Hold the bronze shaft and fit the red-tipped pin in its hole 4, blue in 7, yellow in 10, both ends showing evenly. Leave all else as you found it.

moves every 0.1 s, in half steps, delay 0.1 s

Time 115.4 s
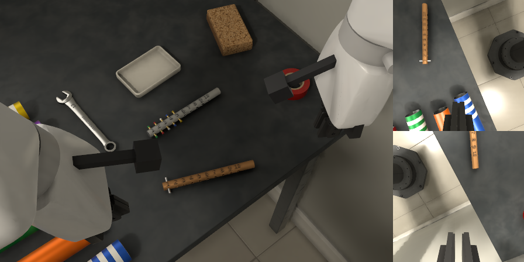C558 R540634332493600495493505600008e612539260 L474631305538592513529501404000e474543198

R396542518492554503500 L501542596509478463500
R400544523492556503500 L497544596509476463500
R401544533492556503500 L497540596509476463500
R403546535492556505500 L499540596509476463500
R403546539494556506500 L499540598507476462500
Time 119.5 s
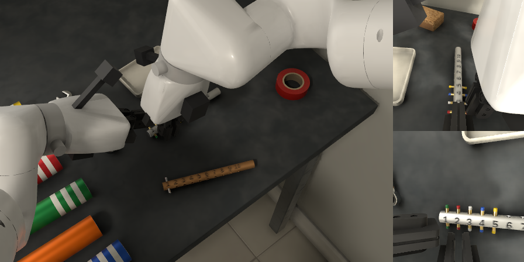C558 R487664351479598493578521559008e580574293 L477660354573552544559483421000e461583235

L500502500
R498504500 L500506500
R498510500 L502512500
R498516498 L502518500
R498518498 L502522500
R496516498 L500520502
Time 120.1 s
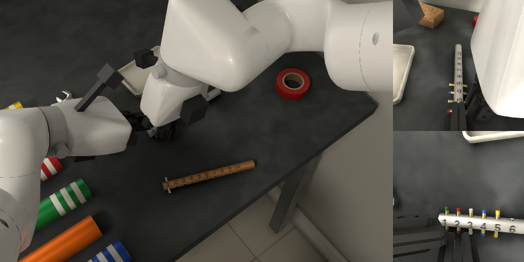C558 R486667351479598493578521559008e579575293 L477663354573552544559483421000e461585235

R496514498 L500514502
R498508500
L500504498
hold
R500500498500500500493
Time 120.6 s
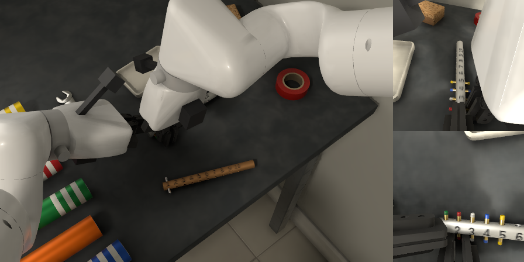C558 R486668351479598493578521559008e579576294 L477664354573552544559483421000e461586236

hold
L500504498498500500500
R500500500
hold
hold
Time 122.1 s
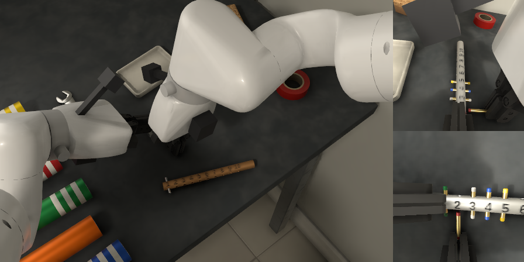C558 R490669345479598493578521559003e582570291 L477665354573552544559483421000e461586236

hold
hold
R500500500
hold
R502500498
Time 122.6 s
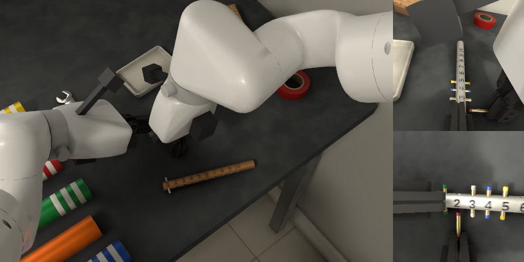C558 R490669345479598493578521559003e582570291 L477665354573552544559483421000e461586236

hold
R502496496
R502492498
R502480498 L500492500
R502468500 L500474500
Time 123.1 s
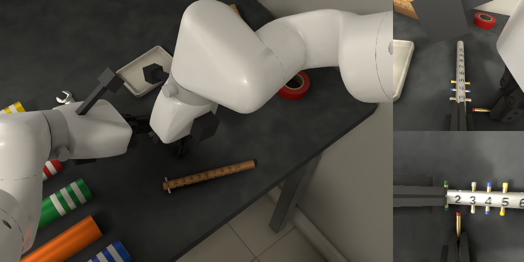C558 R490667345479598493578521559003e583568291 L477664354573552544559482422000e461586236

R507458484498506504500 L507456486502506504500
R517458459495516510500 L519446467505516508526
R529470436493526516500 L532462442507526513500
R536486422491530519500 L537484429507532515500
R540496419489532519500 L540496423509536517500
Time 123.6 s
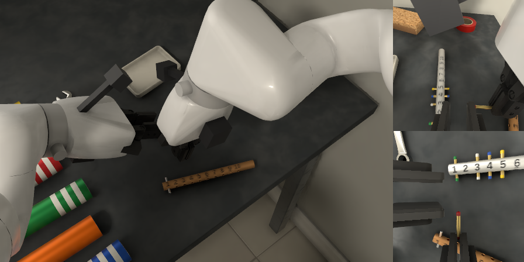C558 R495659334469595493584530546003e591556284 L482656344575556535548490413026e463575231

R540500421489532519500 L542502423509536517500
R536502426491528517500 L537508431507534515500e523468482
R531506438493524516500 L530520444505528512500
R521514457495516510500 L517530465501518508500
R512520479498508506500 L507530484
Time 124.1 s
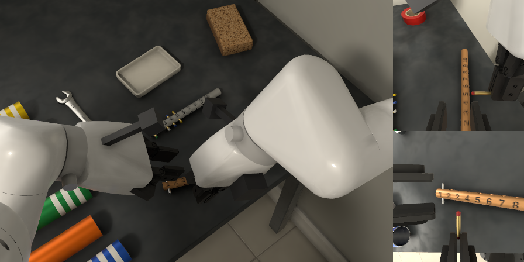C558 R503660317455589495586545524003e600547276 L490659329575563521526500404026e467568227

R503518492 L502522496
hold
R498500500500500500500
hold
hold
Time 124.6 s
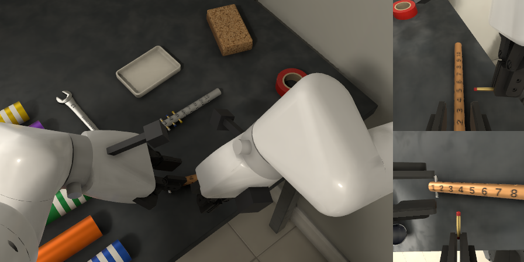C558 R503662316454589495586545523003e600548277 L490662328575563520525500403026e467569228

R498506502 L502506500500498500500
R496512502 L504514498
R494518502500498500500 L506522498500498500500
R494518504 L504524498
R494516504500498500500 L500520500
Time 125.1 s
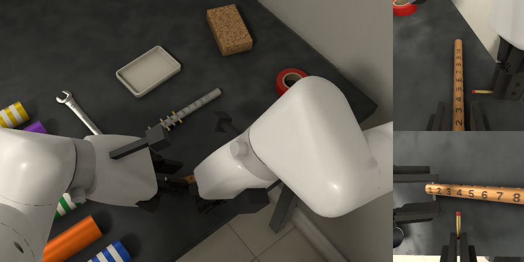C558 R502665317454589495586545524003e598550279 L491665328575563521527500404026e467570228

R496514504500498500500 L498518500
R496508502
hold
L500500500
L500500500500500500474
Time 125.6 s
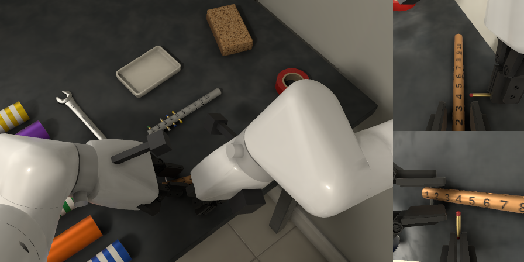C558 R501667317454589495586545524003e597551280 L490667328575563521527500404026e467571229

hold
hold
hold
hold
L500494500500500504500
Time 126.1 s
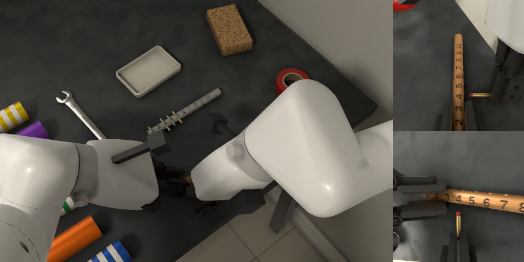C558 R501667317454589495586545524003e597551280 L491667328575563521527500404013e467571229

L502488500497500510500
L504482502497500512500
L504482502497500512500
hold
L500494500
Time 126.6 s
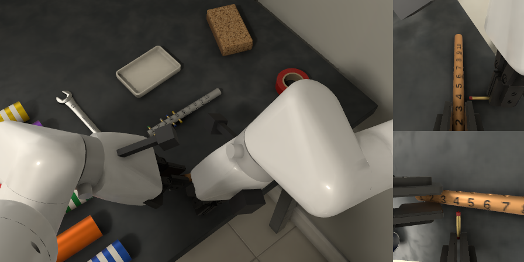C558 R501667317454589495586545524003e597551280 L491664328570569520527500404013e470568227

hold
hold
R500500502
R500498506498498500500
R499498508
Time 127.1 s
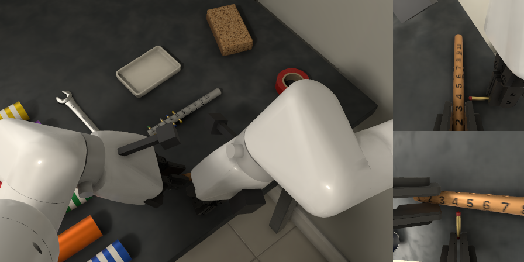C558 R501667318455589494586545525003e597551281 L491664328570569519527500404013e470568227

R499498508
R498500504
R498500506
R498500506
R500500506
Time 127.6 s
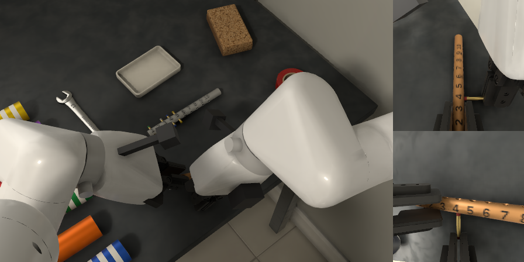C558 R501666319455589493586546525003e597552281 L491664328570569519527500404013e470568227

R497500508
R497500510
hold
hold
hold
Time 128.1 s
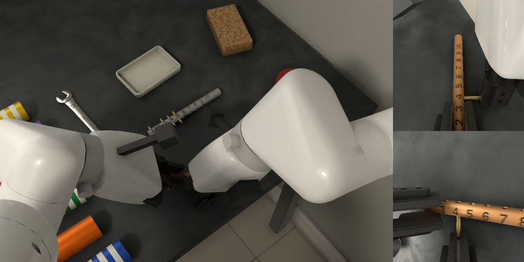C558 R501666321455589493586545525003e597552282 L491664328570569520527500404013e470568227

hold
hold
hold
R500500504
R497500508
R497500514 L500500500500500502500
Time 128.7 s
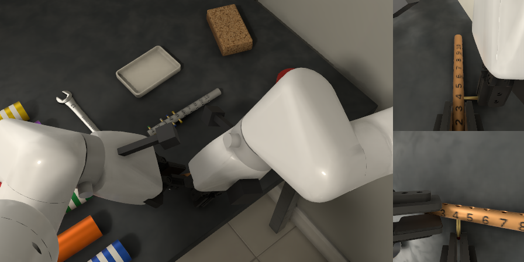C558 R501666321455589493585546525003e597552282 L491664328570569519527500404013e470568227

R495500514
R495500514
R497500510
hold
R500500502
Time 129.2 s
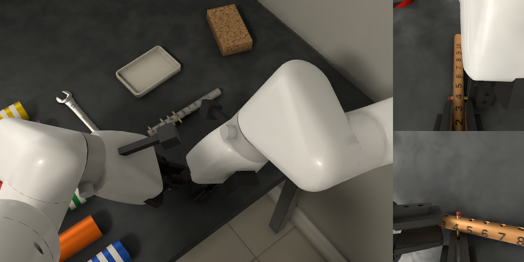C558 R500666324455589493586546525003e597553283 L491664328569570519527500404013e470568227

hold
hold
hold
hold
R500500502
hold
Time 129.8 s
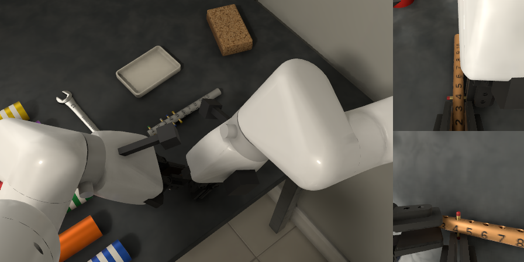C558 R500666324455589493586546525003e597553283 L491664328569570520527500404013e470568227

hold
hold
R500500500500500500510
hold
hold
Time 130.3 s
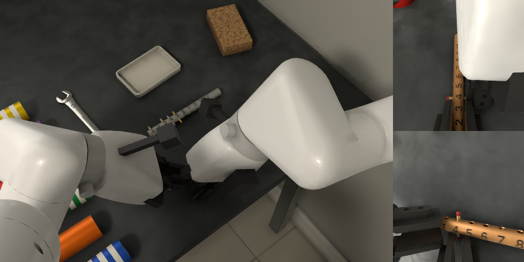C558 R500666324455589493586545525016e597553284 L491664328569570519527500404013e470568227

hold
hold
R498498500500500500493
hold
hold
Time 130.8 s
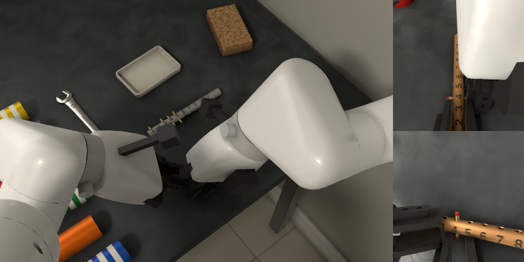C558 R499666324455589493586546525008e596553283 L491664328569570519527500404013e470568227

hold
hold
hold
R504496498
R508488499
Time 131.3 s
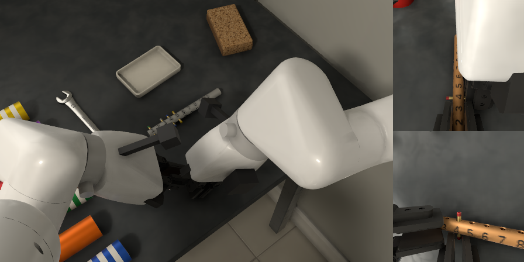C558 R500666324455589493586545525008e597553283 L491664328569570519527500404013e470568227

R510480499 L498504500500500496500
R512478499 L498508500502500494500
R512482497 L496512500503500490500
R510484499 L498512500503500488500
R504490498 L498512500503500490500
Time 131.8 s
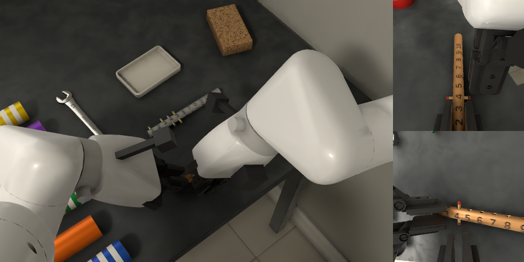C558 R502661324455589493586546525008e599550280 L491666328573565520527500404013e468570228

R504494500 L498508498502500494500
hold
L500500500
R500500500
hold
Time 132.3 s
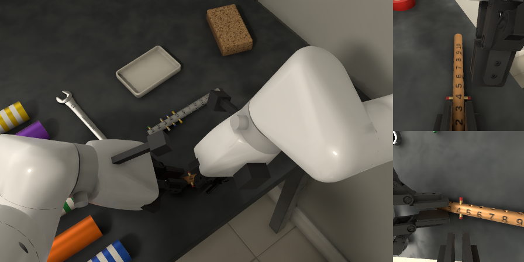C558 R503661324455589493586546525008e600550280 L490667328575563521527500404013e467571229

hold
L500502500500500500512
hold
hold
hold
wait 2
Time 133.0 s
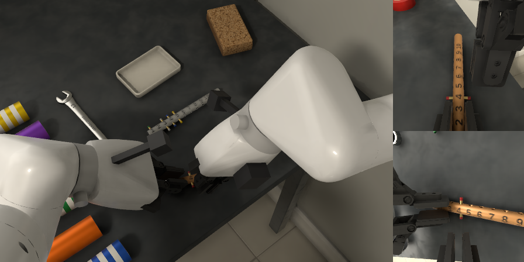C558 R503661324455589493586546525008e600550280 L490668328575563521527500404018e467571229

L500500500
hold
R498496504502498498500 L500490500
R495492512502496496500 L500474500
R488488525505492490500 L495456512498496498474
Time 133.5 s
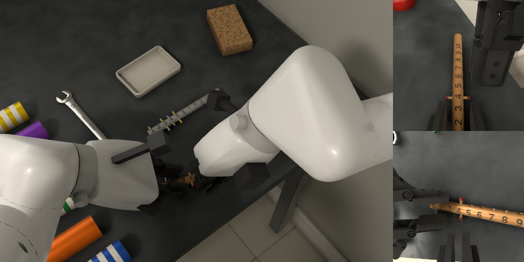C558 R502660325456589494586544526008e599550279 L490666328575563521527500404025e467570228

R483494543507486482500 L486448529496488494500
R476500554512482477500 L474458550495478490500
R475502564514480475500 L467474570493472485500
R473500566514478473500 L466494578491468483500
R473500566514478473500 L466502580491468483500
